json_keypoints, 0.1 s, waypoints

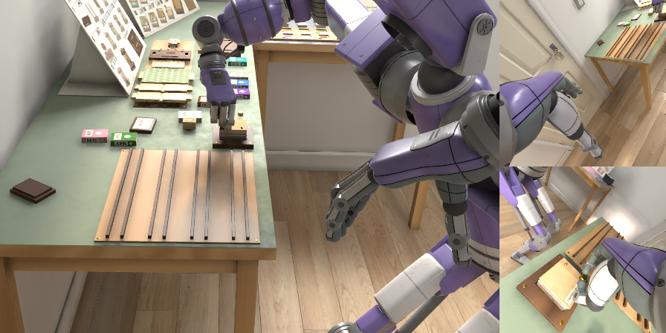R 297 -489 36, 0 0 -100, 9 100 0, 6, tips 19 32 106, 18 61 108, 7 44 70, -10 42 62. L 421 340 323, 0 -1 -100, -67 75 0, 96, tips 15 12 123, 21 -106 124, 4 -106 125, -13 -107 122. Base. Camera 759 738 676, -35 -80 -49, -93 38 4
{"right": {"points": [296.6, -489.5, 156.3, 295.6, -501.9, 36.3, 297.9, -476.3, 36.4], "thumb": [18.7, 32.2, 106.1], "index": [18.1, 61.5, 108.0], "middle": [6.6, 44.4, 69.8], "ring": [-10.0, 41.8, 61.7]}, "left": {"points": [421.2, 341.1, 442.5, 381.9, 383.3, 322.4, 459.3, 296.9, 322.7], "thumb": [15.1, 12.0, 123.1], "index": [21.1, -105.7, 124.2], "middle": [4.0, -106.2, 125.3], "ring": [-12.5, -106.9, 121.5]}, "base": [0.0, 0.0, 0.000]}

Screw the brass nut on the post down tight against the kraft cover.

{"right": {"points": [296.7, -489.3, 156.4, 295.8, -500.3, 36.3, 297.7, -477.5, 36.4], "thumb": [7.3, 33.7, 106.2], "index": [28.8, 57.7, 108.0], "middle": [6.6, 44.4, 69.0], "ring": [-9.9, 41.8, 60.0]}, "left": {"points": [421.4, 340.4, 442.3, 381.7, 382.6, 322.2, 459.8, 296.7, 322.3]}, "base": [0.0, 0.2, 0.000]}
